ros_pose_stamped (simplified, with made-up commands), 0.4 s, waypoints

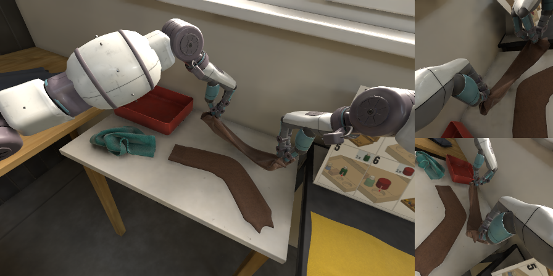R 781 -241 138, 2 2 -100, 71 71 3, 0, tips 20 46 154, 29 62 155, 5 59 154. L 862 -5 139, 2 -2 -100, -77 64 -3, 0, tips 18 -52 152, 31 -59 154, 6 -61 153. Base. Camera 335 -158 514, 70 23 -68, 40 -91 11
right_pose: {position: {x: 0.7814, y: -0.2407, z: 0.1384}, orientation: {x: 0.382, y: 0.924, z: 0.012, w: 0.006}}
right_gripper: {position: 0.0000}
right_thumb: {thumb_x: 0.0202, thumb_y: 0.0459, thumb_z: 0.1539}
right_index: {index_x: 0.0291, index_y: 0.0621, index_z: 0.1547}
right_middle: {middle_x: 0.0051, middle_y: 0.0590, middle_z: 0.1536}
left_pose: {position: {x: 0.8624, y: -0.0049, z: 0.1390}, orientation: {x: -0.423, y: 0.906, z: -0.012, w: 0.006}}
left_gripper: {position: 0.0000}
left_thumb: {thumb_x: 0.0177, thumb_y: -0.0516, thumb_z: 0.1517}
left_index: {index_x: 0.0306, index_y: -0.0588, index_z: 0.1537}
left_middle: {middle_x: 0.0064, middle_y: -0.0611, middle_z: 0.1534}
base: {forward: 0.0000, left: 0.0000, turn_left: 0.000}

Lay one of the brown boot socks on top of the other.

right_pose: {position: {x: 0.7153, y: -0.2287, z: 0.0644}, orientation: {x: 0.382, y: 0.924, z: 0.012, w: 0.007}}
right_thumb: {thumb_x: 0.0251, thumb_y: 0.0804, thumb_z: 0.1396}
right_index: {index_x: 0.0278, index_y: 0.0408, index_z: 0.1449}
right_middle: {middle_x: 0.0066, middle_y: 0.0507, middle_z: 0.1489}
left_pose: {position: {x: 0.8002, y: 0.0219, z: 0.0656}, orientation: {x: -0.423, y: 0.906, z: -0.018, w: 0.007}}
left_thumb: {thumb_x: 0.0248, thumb_y: -0.0784, thumb_z: 0.1397}
left_index: {index_x: 0.0287, index_y: -0.0397, index_z: 0.1449}
left_middle: {middle_x: 0.0070, middle_y: -0.0529, middle_z: 0.1488}
